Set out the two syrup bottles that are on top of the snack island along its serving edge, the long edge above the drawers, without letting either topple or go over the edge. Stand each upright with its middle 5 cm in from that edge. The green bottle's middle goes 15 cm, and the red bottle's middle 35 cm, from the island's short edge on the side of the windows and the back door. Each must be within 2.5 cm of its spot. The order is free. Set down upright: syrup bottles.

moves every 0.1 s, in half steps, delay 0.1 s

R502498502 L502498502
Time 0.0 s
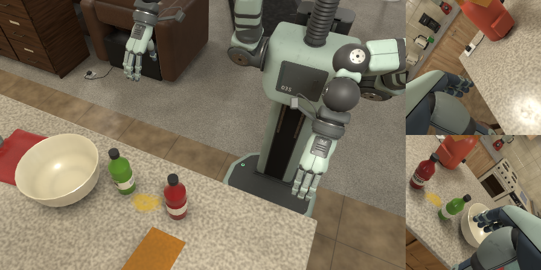C550 R456629420500600500456500410081t513490603i518589604m503590605r489590602e527578446 L553645339500600500544500590081t513510603i518411604m503411605r489410602e628589379

L492500502501500504500
L478504503504498509500
L451510503508496517500
L429514504512494526500
L411516504513494532500
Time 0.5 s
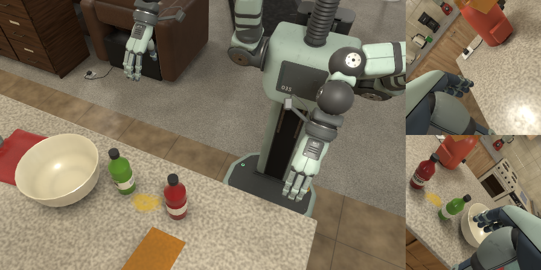C550 R456629420500600500456500410081t513490603i518589604m503590605r489590602e527578447 L546646340492600504543500591081t513510603i518411604m503411605r489410602e626590378

L404516503514494536500
L401518506515492538500
L403520506515492538500
L403518506514492536500
L403520506514494536500
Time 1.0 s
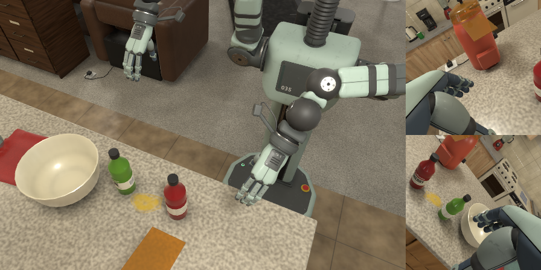C550 R456629420500600500456500410081t513490603i518589604m503590605r489590602e527578446 L519651341461591516537500593081t513510603i518411604m503411605r489410602e615598371

L407520505512494536500e451554476
L409518505510492537500e452558478
L423516505509492531500
L446510504507496523500
L472504502503498514500
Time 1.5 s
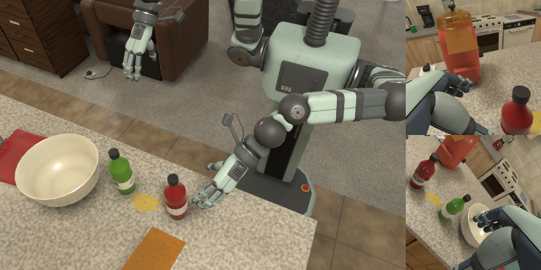C550 R456629420500600500456500410081t513490603i518589604m503590605r489590602e527578446 L495655342436574521531500595081t513510603i518411604m503411605r489410602e603611367

R505498503 L492500502
L502500502500500502500
hold
hold
L502498502
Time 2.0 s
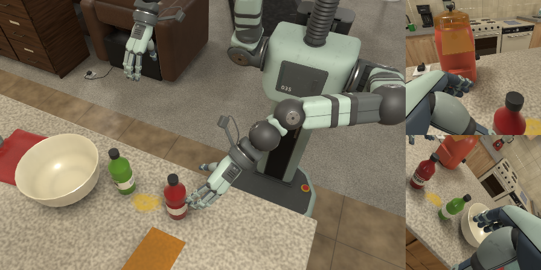C550 R456629420500600500456500410081t513490603i518589604m503590605r489590602e527578447 L492656342433571522530500595081t513510603i518411604m503411605r489410602e601614366

hold
L505496503
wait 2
L504498501
hold
L500502502t500498501i500502501m500502500r500502500
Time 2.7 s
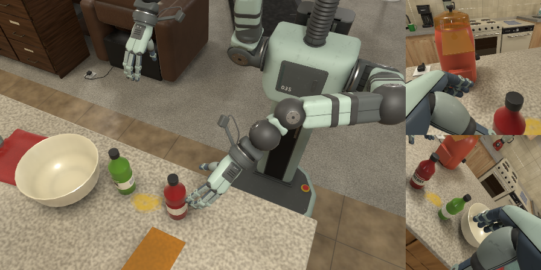C550 R456629420500600500456500410081t513490603i518589604m503590605r489590602e527578446 L493656342433571522530500595081t513510603i518411604m503411605r489410602e601613366

L489518507t500496501i500505501m500505500r500505500
L474540510t500496501r500505500
L458560516t500496500i500505500m500505500r500505500
L453572517t500494500i500505500m500505500r500505500
L455570517i500505500m500505500r500505500
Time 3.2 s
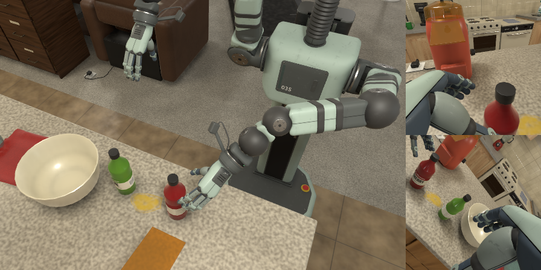C550 R456629420500600500456500410081t513490603i518589604m503590605r489590602e527578446 L486665344433571522531500595076t513505604i518418605m503416605r490416602e595618367

L464556512t500494500i500505500m500505500r500505500
L476538510t500494500i500505500m500505500r500505500
L486526509t500494500i500505500m500505500r500505500
L495514505t500494500i500505500m500505500r500505500
L498506502t499500500i500505500m500505500r500505500
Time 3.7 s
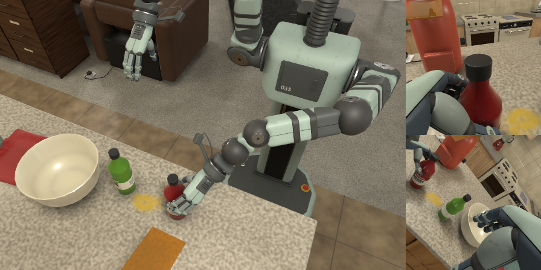C550 R456629420500600500456500410081t513490603i518589604m503590605r489590602e527578446 L478677347433571522531500595059t513497604i518426605m504424605r490424602e586626370

Lt500501500i500505500m500505500r500505500
Li500501500m500505500r500505500
Lt500492500i500503500m500501500r500505500
Lt501479499i500509500m500503500
Lt502467495i500516498m500506499
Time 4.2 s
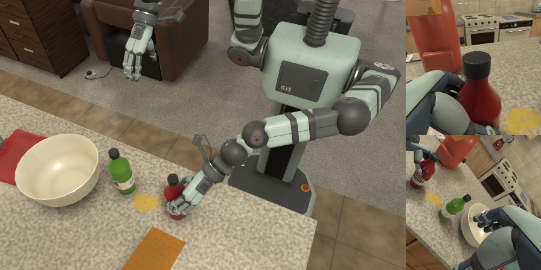C550 R456629420500600500456500410081t513490603i518589604m503590605r489590602e527578446 L477678347433571522530500595055t513496604i518429605m504428605r490431602e585627370

Lt502466494i500517498m500509499r500505500
Lt501467493i499519497m500511498
Li499520497r500506499
L504498499
L503498497
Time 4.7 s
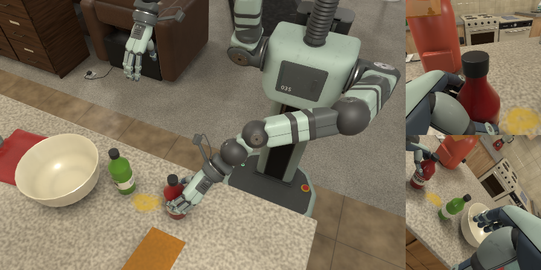C550 R456629420500600500456500410081t513490603i518589604m503590605r489590602e527578446 L477677347433571522531500595051t513493605i517430605m503429605r489432602e585627370

hold
hold
L504496501
L504484501
L504470501
L510456508
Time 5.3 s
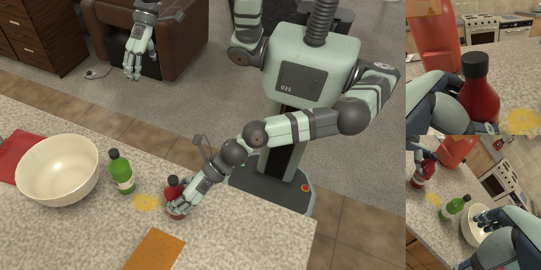C550 R456629420500600500456500410081t513490603i518589604m503590605r489590602e527578446 L477677347433571522530500595051t513493605i517431605m503429605r489432602e585627370

L522452517
L541466538
L558484554
L566494565e545478480
L564498563
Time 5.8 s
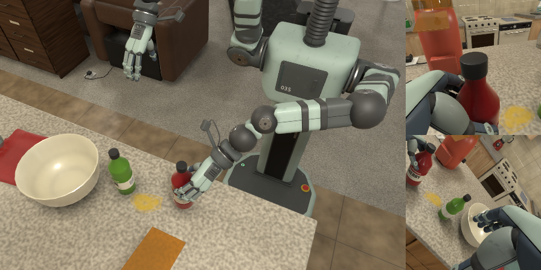C550 R456629420500600500456500410081t513490603i518589604m503590605r489590602e527578447 L484670353433571522530500595051t512493605i517431605m503429605r489432602e592619369

L551512552498500500500
L534526533
L518534516
L507532505
L502526502
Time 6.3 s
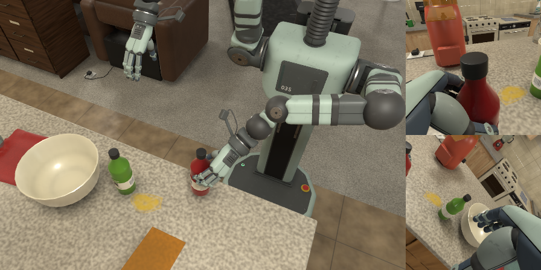C550 R456629420500600500456500410081t513490603i518589604m503590605r489590602e527578447 L495674364432571521530501595051t512493605i517431605m503429605r489432602e598618366

L502516502
hold
L507506503
hold
hold
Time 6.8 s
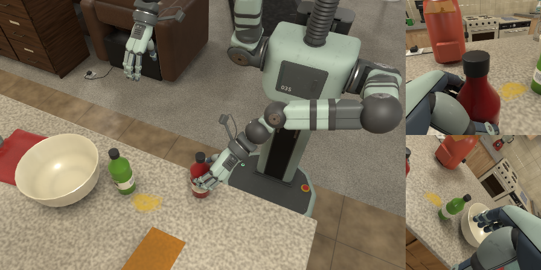C550 R456629420500600500456500410081t513490603i518589604m503590605r489590602e527578446 L495678364432570521530501595051t514493605i518430605m503429605r489432602e597620365

R492504492497496497500e478500513 L504504499t499475496i500514498m500507499r501504500
R477510481496490493500e453498527 L502502500t499491500i500505500m500502500r500501500
R455520465494484485500e411508533 L502500500t500501500i500499500m500499500r500499500
R439530450491480479500e378524540 L502498500
R432540436490478476500e356546541 Li500499500m500499500r500499500
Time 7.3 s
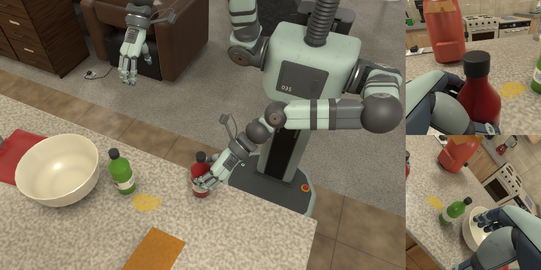C550 R451631416505600498462500408081t513490603i518589604m503590605r489590602e518578451 L495678364432570521530501595054t514495605i518430606m503428605r489432602e597620365

R432542427490480474500e348572533 Lt500499500i500499500m500499500r500499500
R441542423492488475500e358592516 L502498502t500501500i500497500m500497500r500497500
R449544419492494475500e372612505 Lt499505500i500493500m500494500r500492500
R459540421491500479500 L506490501500498500500t499508500i500491500m500491500r500489500
R465536426492504481500 L508480500t499509500i500490500m500489500r500489500
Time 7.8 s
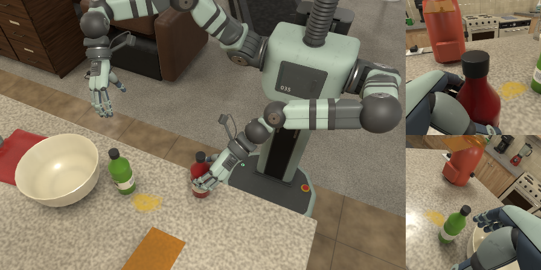C550 R435643397529595494475501403081t513490603i518589604m503590605r489590602e482597457 L495678364433571521530501595060t514498605i518426606m503425605r489428602e597619365

R471536427492508481500e441604475 L518470498500498500500t499508499i500492500m500489500r500491500
R476540421491512479500e461594464 L537458492500496500500t500507499i500492499m500492500r500493500
R484538422492514481500 L558452485500494498500t500504499r500494500
R492530438493512485500 L583458477500494498500r500495500
R499518461494508491500 L597464474500494500500
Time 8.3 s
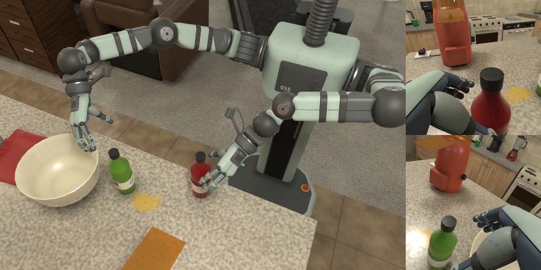C550 R427653377546588485468501405081t513490603i518589604m503590605r489590602e468622450 L501670362432571519527500596081t513510603i518412605m503411605r489413602e603614365

R504508483 L603470474500496500500
R507500496498502500500 L603472474500496498500e597492486
L603474474e602500489
L603474474500498498500e604504497
L603476476502498498500e607508502
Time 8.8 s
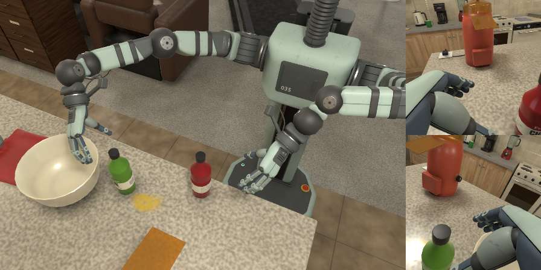C550 R426656372549585481464500407081t513490603i518589604m503590605r489590602e468626447 L527662355432572516523501597081t513511603i518413605m503410605r489410602e629609362

L603476476500496500500
L603478476
L605478474500498498500
L599478475502498498500
R504498501 L588480480
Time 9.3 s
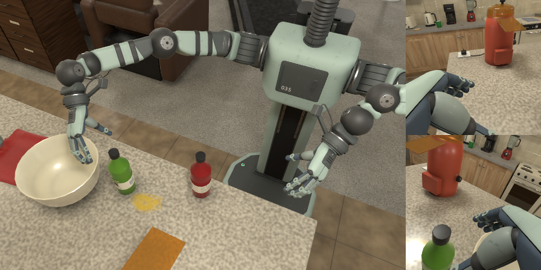C550 R426656372549585481464500407081t513490603i518589604m503590605r489590602e468626447 L553656349432572514521501598081t513511603i518413605m503410605r489410602e657613365

L565486487500498500500
L541492491
L518496496
hold
hold
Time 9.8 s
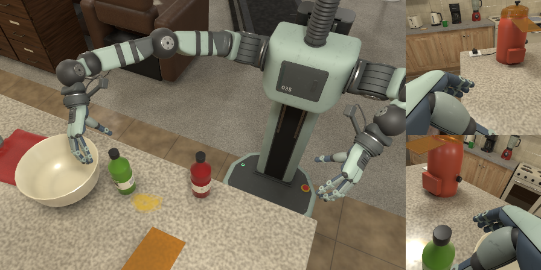C550 R427656371549585481464500407081t513490603i518589604m503590605r489590602e468626447 L567653345432572513520500598081t513511603i518413605m503410605r489410602e672618371

hold
hold
hold
R507496503 L503500503
R509494504
L503498503
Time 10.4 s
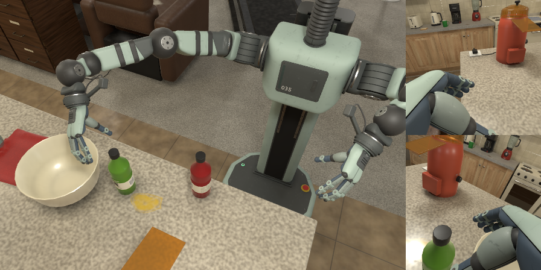C550 R427656371549585481464500407081t513490603i518589604m503590605r489590602e468626447 L567653345433573513520500598081t513511603i518413605m503410605r489410602e672618371

hold
hold
hold
R512518499t500502501i500498501m500497500r500497500
R521536495500500502500t500505501i500495501m500495500r500495500
R531556493t500504501m500495500r500495500
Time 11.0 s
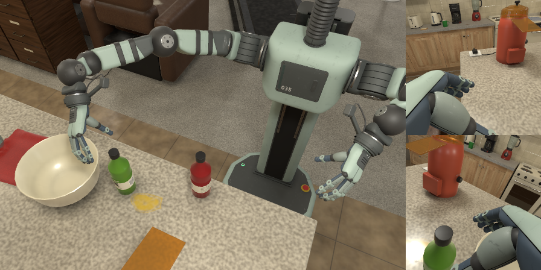C550 R428657371548585481464500407081t513490603i518589604m503589605r489589602e468625448 L567653345432573513519500598081t513511603i518413605m503410605r489410602e672618371

R537568490500500500500t500504500i500495500m500495500r500495500
R537568492t500506500i500495500m500495500r500495500
R533558492i500495500m500495500r500495500
R523540495t500506500i500495500m500495500r500495500
R518528496t500506500i500495500m500495500r500495500
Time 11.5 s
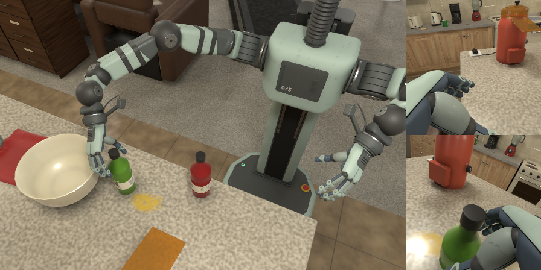C550 R435671369548586481464500407071t513498604i518581605m503582605r490582602e471619445 L567653345432573513519500598081t513511603i518413605m503410605r489410602e672618371

R510516500t500506500i500495500m500495500r500495500
Rt500506500i500495500m500495500r500495500
Rt500506500i500495500m500495500r500495500
Rt500505500i500499500m500501500r500495500
Rt500505500i500497500m500499500r500495500
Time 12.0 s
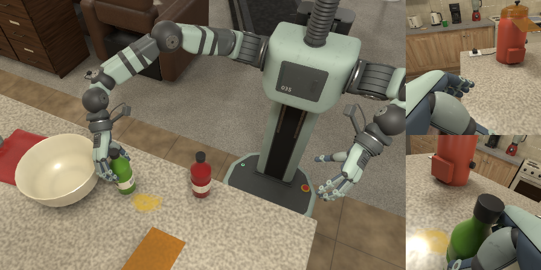C550 R437677368548586481464500407055t513506604i518573605m503575605r490573602e472619444 L567653345432573513519500598081t513511603i518413605m503410605r489410602e672618371

Rt501517499i500491500m500495500r500497500
Rt501529495i500484499m500491499r500496500
Rt502532493i499482498m500490499r500496500
Rt501533492i499481497m500489498r500495500
Ri499481497
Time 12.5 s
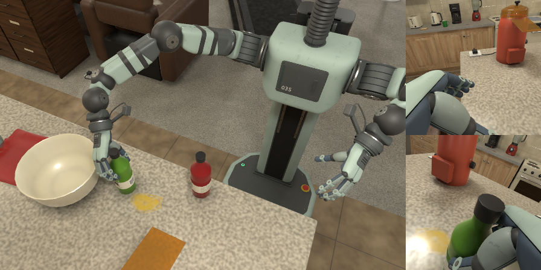C550 R437677368548586481464500407051t513509604i518571605m503574605r489571602e472619444 L567653345432573513519500598081t513511603i518413605m503410605r489410602e672618371

R502500502
R500500500r501495499
hold
hold
hold
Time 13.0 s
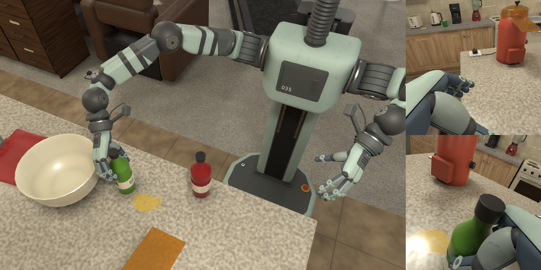C550 R437677368548586481464500407050t514510605i517571605m503573605r489570602e472619444 L568653345432573513519500598081t513511603i518413605m503410605r489410602e672618371

R503482503
R506464501
R523454484500496500500
R546458467500494502500
R570470447500490502500
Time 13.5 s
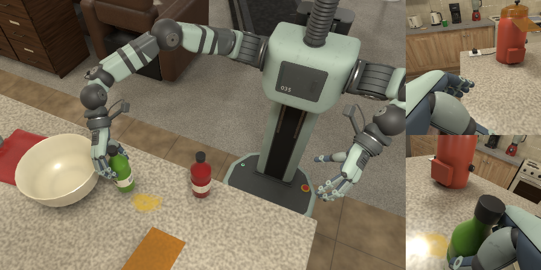C550 R438673367548586482464501407050t513510605i517570605m503573605r489570602e473617444 L567653345433573513519500598081t513511603i518413605m503410605r489410602e672618371

R588484435500490500500
R595494429500488500500
R596496429498488500500
R598496436498486500500
R602496442500484500500
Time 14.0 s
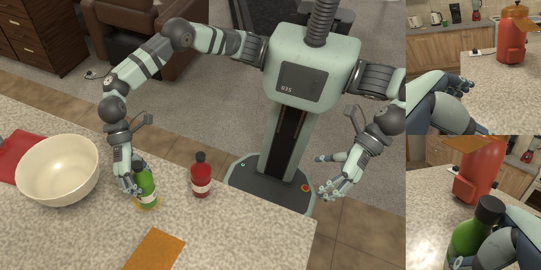C550 R459669350549586487474500404050t513510605i517570605m503573605r489570602e482611434 L567653345432573513519500598081t513511603i518413605m503410605r489410602e672618371

R605496449500480500500
R607496455500478500500
R610496460500476500500
R611496466500476500500
R614496478498474500500
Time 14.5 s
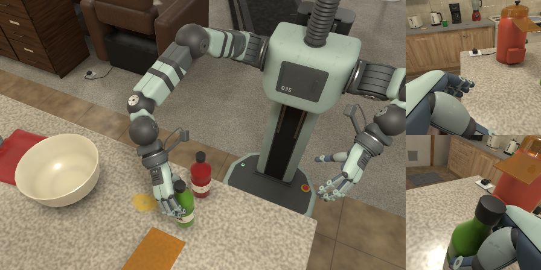C550 R484669337551586495489501401050t513510605i517570605m503573605r489570602e492610423 L567653345432573513519500598081t513511603i518413605m503410605r489410602e672618371

R615496490498472500500
R615494509500472500500t500532492m501490499e548488477
R613494525500472500500
R611496536500470500500
R609498537500470500500
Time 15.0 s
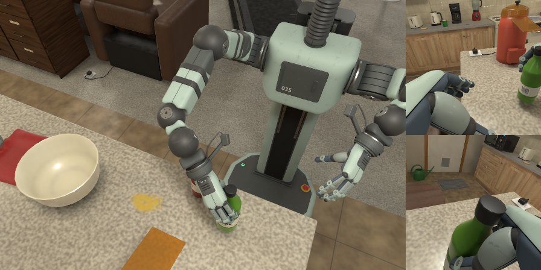C550 R516669335550586508516500401050t512510605i517570605m503573605r489571602e505606418 L568653345432573513519500598081t513511603i518413605m503410605r489410602e672618371

R600506534500472500500
R587516529500476498500
R556528520500484498500
R525536511
R503532505500498500500
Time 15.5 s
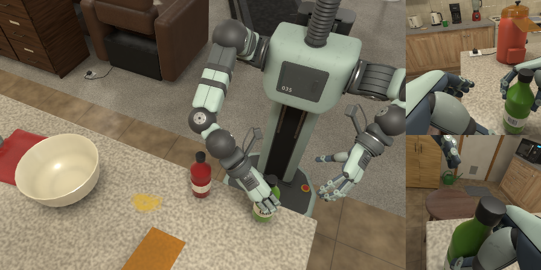C550 R539672342548586519537500407050t511510605i517570605m503573605r489571602e515603416 L568653345432572513519500598081t513511603i518413605m503410605r489410602e672618371

R499522504t503532492
hold
R497510505
hold
hold
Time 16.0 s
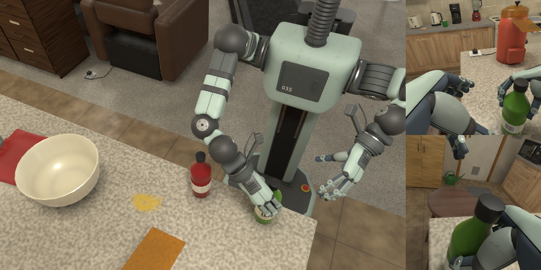C550 R541677343548586519538499408050t513510605i518571605m504573605r490571602e515605414 L568653345432572513520500598081t513511603i518413605m503410605r489410602e672618371

Rt500524495i499486498m500492499r500496500
R497506507t500508499i500495500m500497500r500499500
R497502507t500499500i500501500m500501500r500501500
R497500505
Rm500501500r500501500
Rt499500500i499500500r500501500
Rt500498500i500502500m500503500r500503500
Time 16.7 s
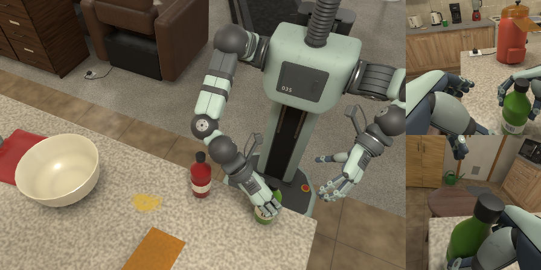C550 R541677343548586520538500408055t514507605i518573605m504575605r490572602e515605414 L568653345432572513519500598081t513511603i518413605m503410605r489410602e672618371

R499498504t499493500i500506500m500506500r500507500
R498490502500502500500t499490500i500510500m500511500r500509500
R496478501498504502500t499489500m500511500r500510500
R483464496498506502500t500490499i500507500m500508500r500509500
R469454489498508502500t500492498i500506499
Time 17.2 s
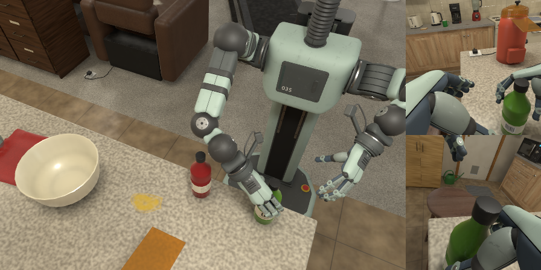C550 R540675343547586519537500407075t513497605i518583605m504586605r490582602e516603415 L568653345432573513520500598081t513511603i518413605m503410605r489410602e672618371

R447450481498512502500r500505500
R429452477499514504500t500497499
R422460481499514504500
R426466488497512505500
R442474497497510505500
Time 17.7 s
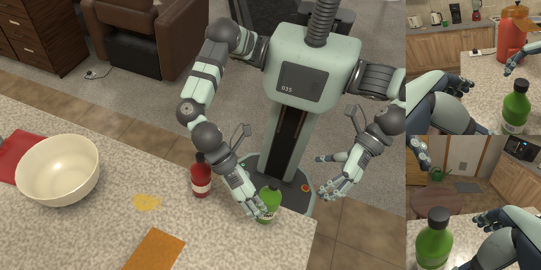C550 R526664337546588514527500404081t513489603i518587605m504589605r490590602e509603418 L568653345432572513519500598081t513511603i518413605m503410605r489410602e672618371

R464482502499506504500
R482490504
hold
hold
hold
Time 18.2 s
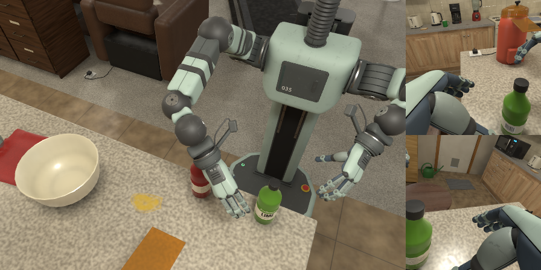C550 R517660337545589511523500403081t513489603i518587605m504589605r490590602e506603420 L568653345432572513519500598081t513511603i518413605m503410605r489410602e672618371

hold
hold
R499498506
hold
R499500504
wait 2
